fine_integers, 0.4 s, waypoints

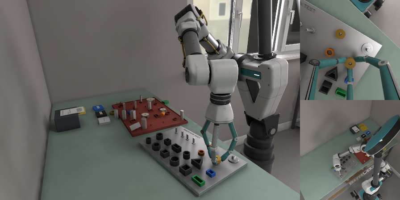R 439 227 875, 0 0 -100, -24 97 0, 25, tips 0 -18 199, 17 10 200, -16 9 199. Base. Camera 806 703 1301, -28 -90 -34, -95 31 -5
43877,22717,87476,3732,-31163,-31,2450,0,-1799,19910,1666,976,19955,-1626,913,19936,0,0,0

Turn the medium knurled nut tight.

43792,22715,87537,2002,-31305,-68,3077,0,-2078,19908,1966,1130,19966,-1889,1049,19949,-4,21,2
